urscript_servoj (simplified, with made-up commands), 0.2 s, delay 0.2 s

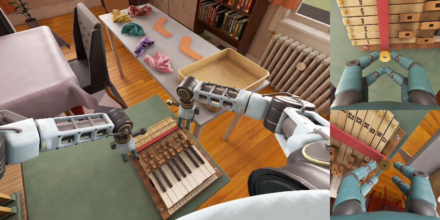R joints 41 49 -61 87 59 -83 81, 463 -298 85, -6 -5 -100, 68 -73 0, 35, tips 18 -25 131, 19 25 131, -19 24 131, -19 -24 131. L joints 81 3 -121 76 -92 62 -98, 431 -1 85, -1 8 -100, -99 -10 0, 19, tips 19 17 131, 19 -18 131, -19 -6 127, -19 5 127. Torso joints 836. Base. Camera 123 -34 729, 56 -25 -79, -41 -91 0
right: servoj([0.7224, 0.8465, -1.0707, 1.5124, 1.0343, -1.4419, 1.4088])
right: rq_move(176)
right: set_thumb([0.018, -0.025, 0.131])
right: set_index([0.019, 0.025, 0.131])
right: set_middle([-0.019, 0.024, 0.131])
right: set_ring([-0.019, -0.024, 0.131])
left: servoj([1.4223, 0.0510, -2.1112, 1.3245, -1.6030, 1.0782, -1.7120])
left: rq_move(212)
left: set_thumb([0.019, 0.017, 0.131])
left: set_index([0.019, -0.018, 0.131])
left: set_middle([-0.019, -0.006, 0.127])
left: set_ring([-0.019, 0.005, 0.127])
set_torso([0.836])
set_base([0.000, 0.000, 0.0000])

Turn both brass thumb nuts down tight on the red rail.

right: servoj([0.7781, 0.8630, -1.1545, 1.5069, 1.0387, -1.3866, 0.8658])
right: set_thumb([0.018, -0.026, 0.131])
right: set_index([0.019, 0.026, 0.131])
right: set_middle([-0.019, 0.025, 0.131])
right: set_ring([-0.019, -0.025, 0.131])
left: servoj([1.4231, 0.0561, -2.1137, 1.3293, -1.6040, 1.0793, -1.7063])
left: rq_move(247)
left: set_thumb([0.019, 0.001, 0.125])
left: set_index([0.022, 0.008, 0.119])
left: set_middle([-0.019, 0.004, 0.122])
left: set_ring([-0.019, -0.004, 0.121])
